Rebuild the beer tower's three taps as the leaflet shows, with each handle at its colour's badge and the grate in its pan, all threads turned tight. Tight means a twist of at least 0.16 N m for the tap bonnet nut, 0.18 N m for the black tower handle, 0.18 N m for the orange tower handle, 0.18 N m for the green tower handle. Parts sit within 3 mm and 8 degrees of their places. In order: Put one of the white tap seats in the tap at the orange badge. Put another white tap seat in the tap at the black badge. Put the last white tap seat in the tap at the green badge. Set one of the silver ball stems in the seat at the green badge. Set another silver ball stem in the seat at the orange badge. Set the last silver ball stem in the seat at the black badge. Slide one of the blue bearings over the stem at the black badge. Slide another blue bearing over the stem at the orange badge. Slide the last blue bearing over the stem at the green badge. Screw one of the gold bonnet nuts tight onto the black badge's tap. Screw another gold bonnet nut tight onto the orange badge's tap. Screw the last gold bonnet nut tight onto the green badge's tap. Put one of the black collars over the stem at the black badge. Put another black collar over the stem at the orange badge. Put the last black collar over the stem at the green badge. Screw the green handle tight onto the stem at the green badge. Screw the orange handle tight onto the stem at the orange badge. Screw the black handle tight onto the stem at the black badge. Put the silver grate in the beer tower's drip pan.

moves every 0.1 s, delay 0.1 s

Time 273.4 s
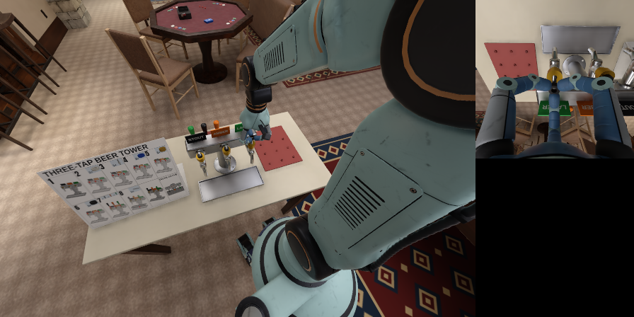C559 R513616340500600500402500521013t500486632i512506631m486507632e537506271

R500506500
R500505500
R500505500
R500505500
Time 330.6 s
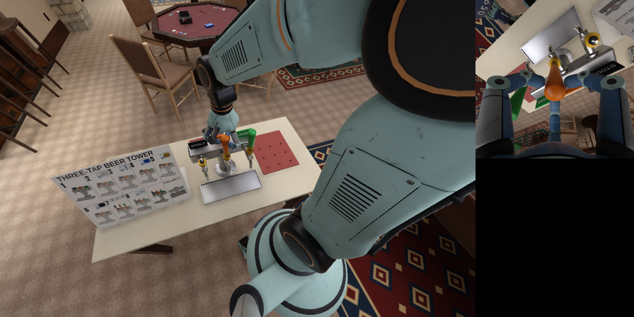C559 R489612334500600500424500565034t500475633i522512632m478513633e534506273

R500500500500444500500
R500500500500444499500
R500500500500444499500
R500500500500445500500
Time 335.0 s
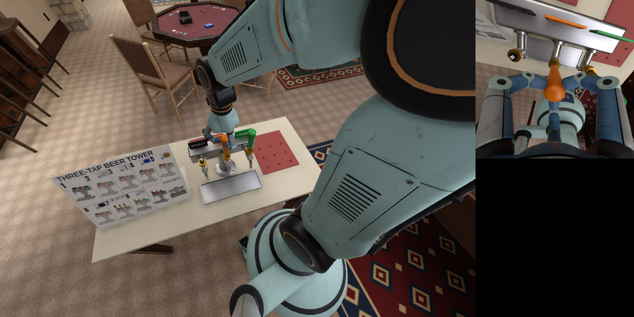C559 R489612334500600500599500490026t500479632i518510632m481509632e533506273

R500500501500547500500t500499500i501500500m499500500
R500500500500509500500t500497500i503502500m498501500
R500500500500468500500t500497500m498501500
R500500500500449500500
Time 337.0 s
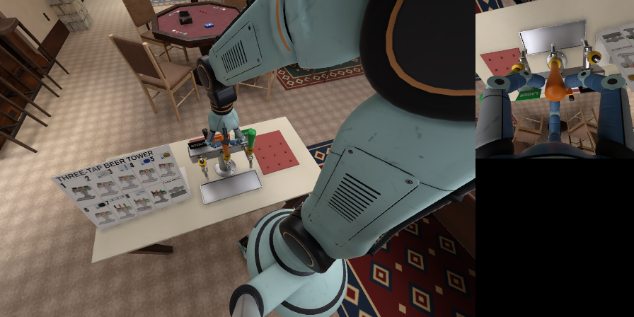C559 R489612334500600500404500527035t500475633i522513632m478513633e533506273

R500500500500448500500i496498500
R500500500500467500500t500499500i499500500m501500500
R500500500501488500500t500501498i497498498m504499497
Rt500503497i495496496m507497496
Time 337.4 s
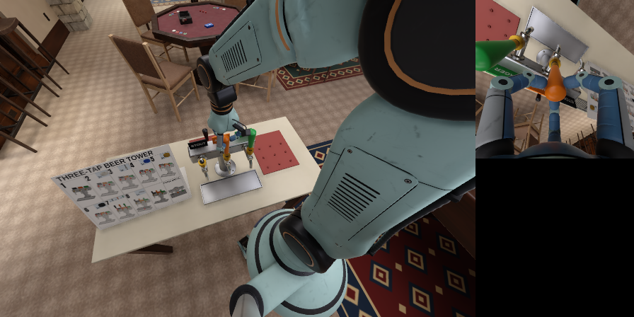C559 R489612334500600500405500468028t500478633i519512633m481510633e533506274

R500500500t500505497i493495495m508496495
R500500500500504500500t500505497i491494495m509495494
R500500500500523500500t500510494i485491490m515492489
R501499500499544500500t500514491i480489485m520489484
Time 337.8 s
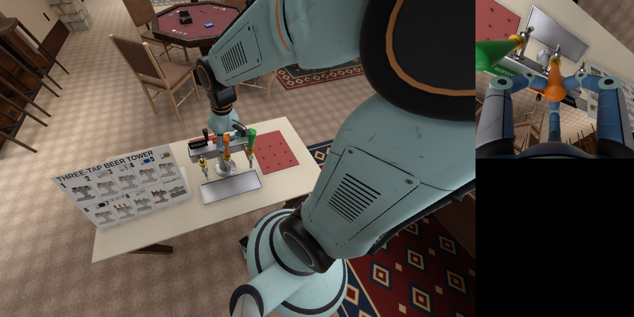C559 R489612334500600500404500474026t500479631i519511632m482510632e533506273

R501499500499554500500i480489485
R500499500500555500500
R500499500500556500500m519489485
R500499500500556500500
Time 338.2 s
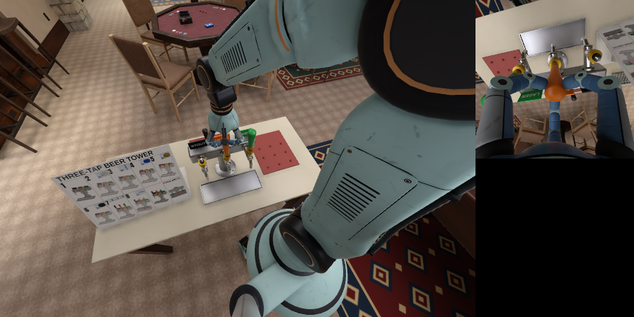C559 R489613334500600500413500550025t500480631i519511632m483510631e533506274

R500499500500556500500
R500499500500555500500
R500499501500555500500
R499499501500556500500
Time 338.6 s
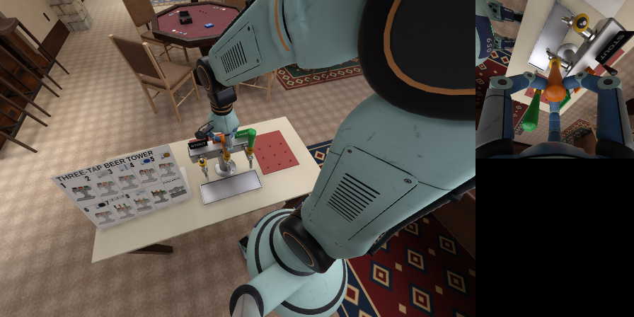C559 R489613333500600500479500598025t500480631i518510632m483510631e533506274

R499499501500556500500
R500499501501554500500
R500499501501544500500
R500499501500532500500
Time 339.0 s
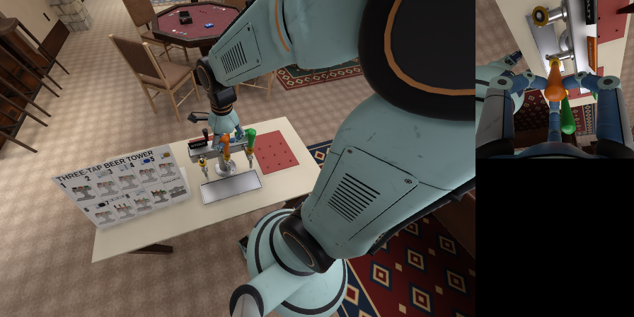C559 R489613333500600500555500583025t500480631i518510632m483509632e533506274

R500499502500527500500
R500499502500525500500
R500499502500525500500
R500499502500524500500
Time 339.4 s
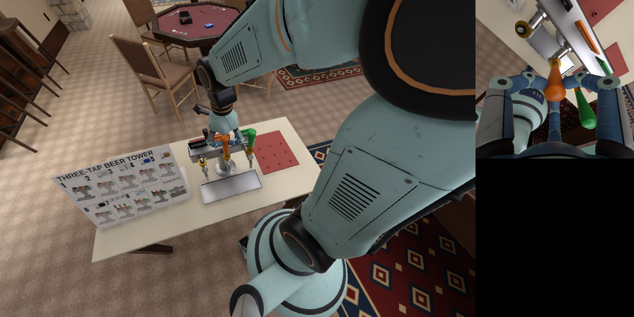C559 R489613333500600500584500555025t500480632i519510632m483509632e533506274

R500499502501518500500i479491485m518488486
R500499502501512500500
R500499502500509500500
R500499502500508500500
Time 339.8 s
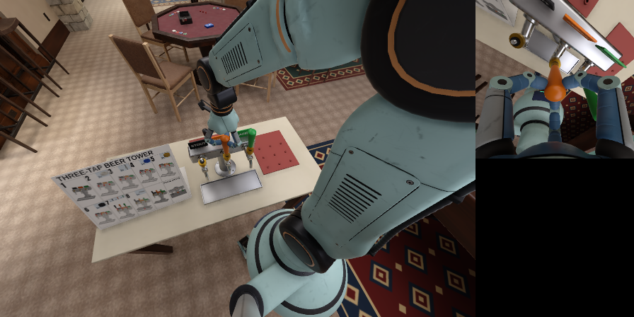C559 R489613333500600500594500533025t500480632i519510632m483510632e533506274

R500499502500508500500
R500499502500509500500
R500499502500509500500
R500500501500500500500
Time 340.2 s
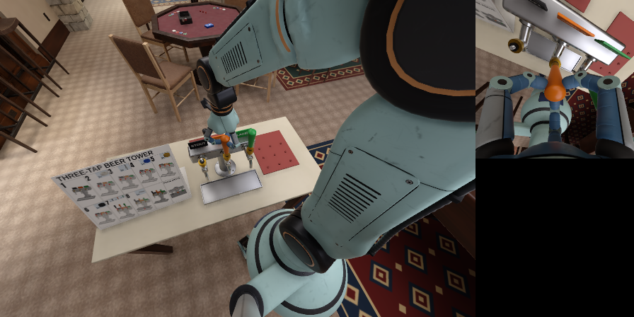C559 R489613333500600500598500521025t500480632i519510632m483510632e533506274

R500500501500496500500
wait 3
Rt500513492i481492487m517489487
R500499500t500506497i491496495m508495495
Rt500499500i500500501m500500501
Rt500497500i502501500m498501500
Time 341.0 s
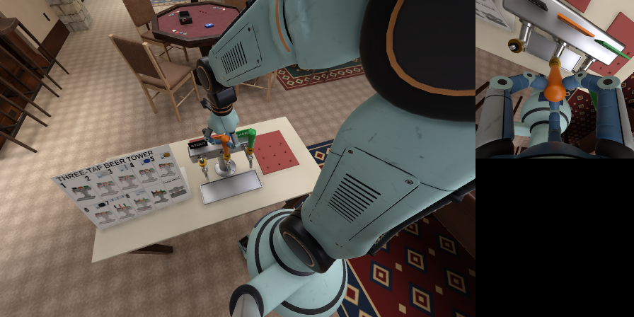C559 R489613333500600500597500523025t500480632i518510632m483509632e533506273

Rt500495500i504502500m496502500
Rt500491501i507504499m492505499
Rt500493500i506504500
Rt500496500m495503500
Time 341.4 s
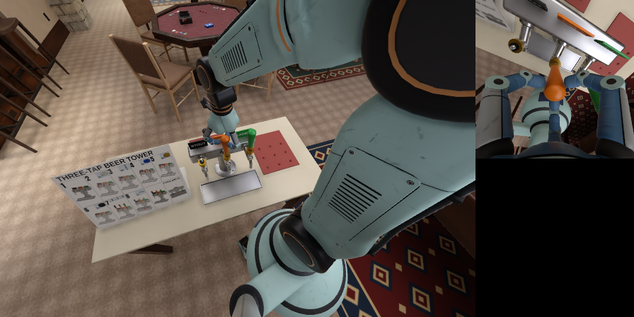C559 R489612333500600500597500523035t500474632i522513632m478512632e533506273

R500498500t500498500m498502501
R500489500
R500479501
R498471504500497500500
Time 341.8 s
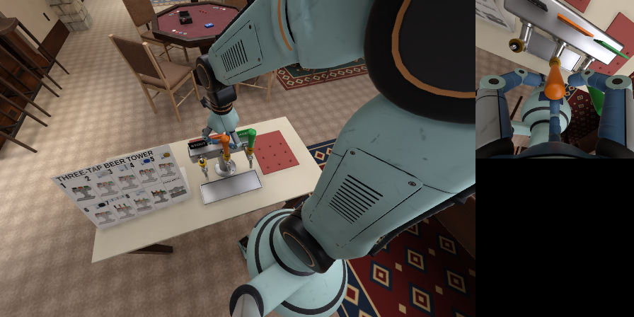C559 R489610333500600500597500523045t500469632i526515632m474515633e534505272

R495471509500493500500
R489484520500486500500
R484500531500477499500
R480515538500469499500
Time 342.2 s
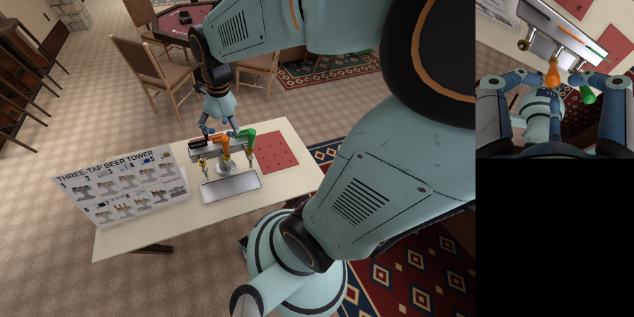C559 R486600338499600500594500534046t500469633i526515632m474515633e534506273

R478524541500463500500
R478529541500458501500
R479532540501455501500
R480533538501455501500
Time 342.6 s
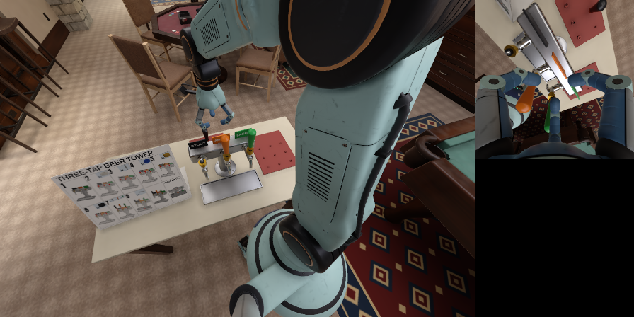C559 R477609355500600499563501577046t500469633i526515632m474515633e522512290

R480535538501453500500
R480536537501452500500
R480537536501452501500
R481537536501453501500
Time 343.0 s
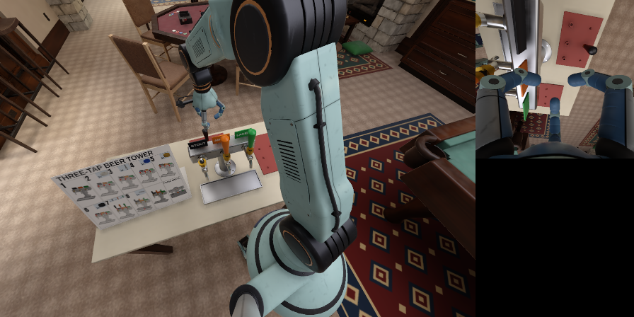C559 R469623371501600499499501600046t500469633i526515632m474515633e512523306

R482537535501455501500
R482538534501457501500
R482539534501458501500
R483539532501462501500
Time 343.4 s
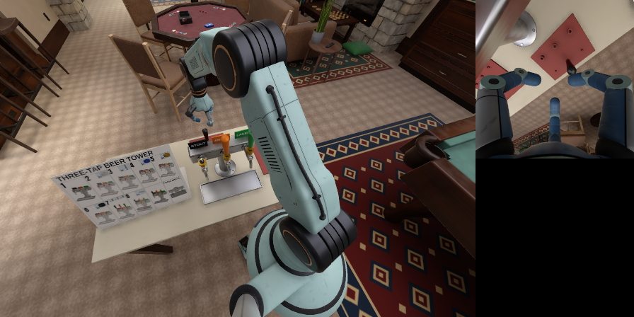C559 R461639386500600499436501577046t500469633i526515632m474515633e503540321

R485539529501467500500
R490531519501477500500
R494522509501486501500
R497511503501494501500
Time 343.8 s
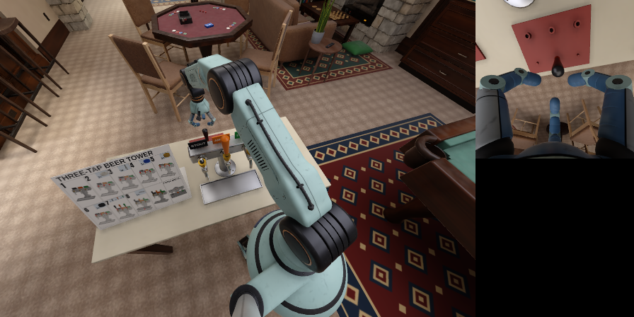C559 R455655398501600499408501538046t500469633i526515632m474515633e497559331

R499505501
hold
R500501500
hold
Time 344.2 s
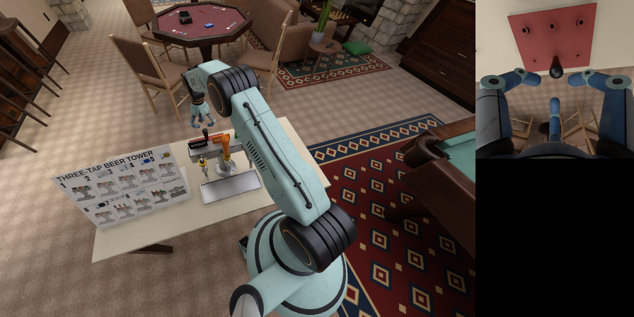C559 R454658399500600499406500533046t500469633i526515632m474515633e497561332

hold
hold
R499509500500499500500
R498519499
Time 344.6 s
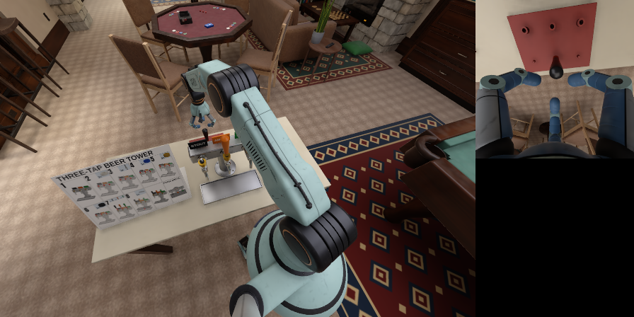C559 R454659399500600500406500533046t500469633i526515632m474515633e497561332

R498525499
R499525499501500500500
R499523500
R500520500
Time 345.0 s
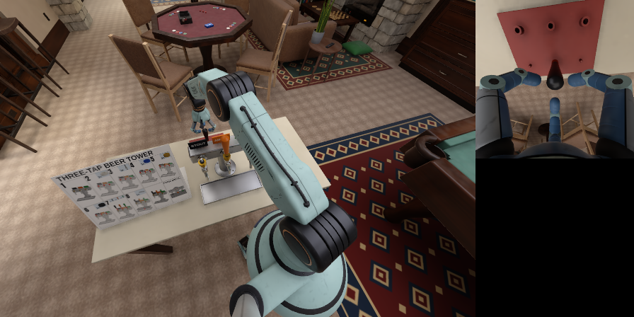C559 R454669399500600500405500533046t500469633i526515632m474515633e495566333

R500513500
R501508500
hold
R500501500
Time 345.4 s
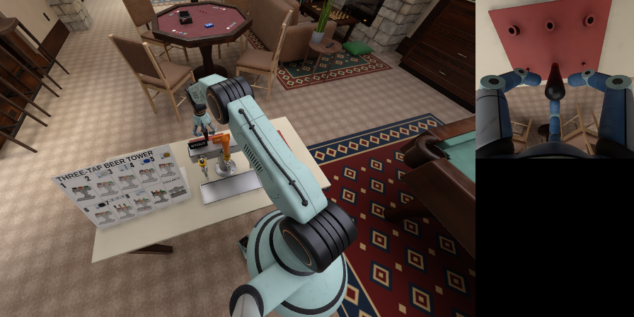C559 R454674399500600500405500533046t500469633i526515632m474515633e494570334

Rt500504500i496498500m504497500
hold
Ri496498500m505497500
Rt500505500i496498500m505497500
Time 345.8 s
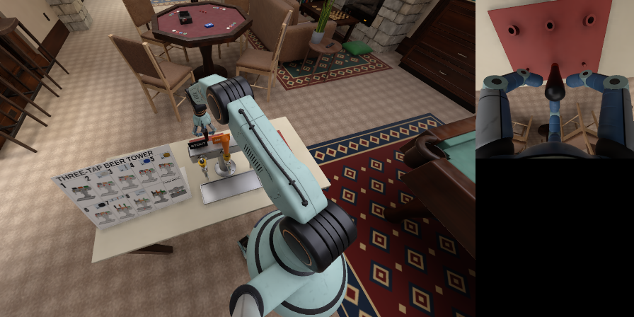C559 R453674399500600500405500533039t500472632i523514632m477513633e494570334

Rt500505500i496498500m505498500
Ri496498500m505497499
Rt500503500i496497500m505497499
Rt500503500i499499500m502499500
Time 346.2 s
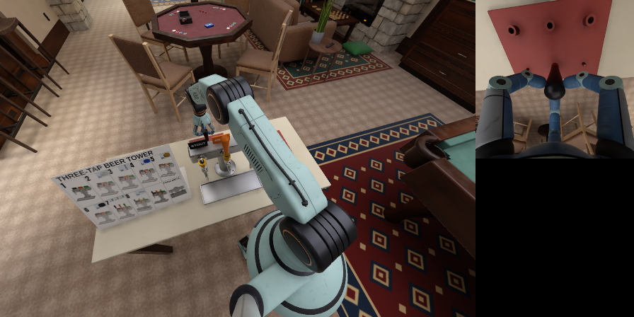C559 R453674399500600500405500533029t500477633i519512632m482510633e494570334

Rt500500499i499499499m502499499
Rt500502497i494497496m506497496
Rt500505496i490494494m510494493
Rt500507496i489494493m511494493
Ri490495494m510495494
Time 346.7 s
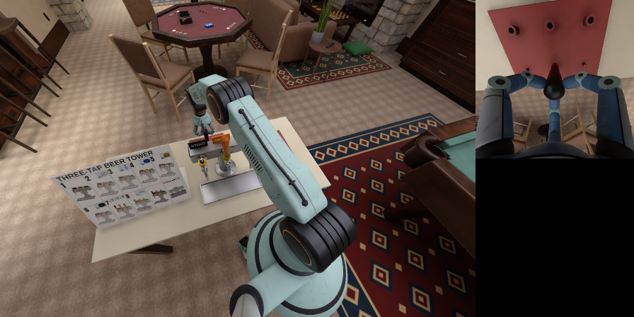C559 R454674399500600500405500533025t500478631i518510631m483509632e494570334

hold
Ri490495495
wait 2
R500493500
R500484500
R500474500500498500500
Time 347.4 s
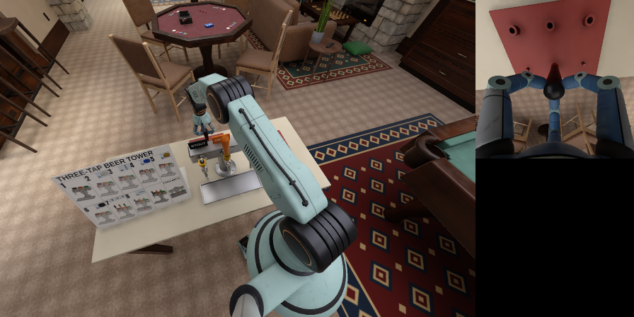C559 R454672399500600500405500533025t500478631i518510632m483509632e495569334

R500467499500495500500
R500457497500487500500
R501449495499478500500
R502446492499472500500
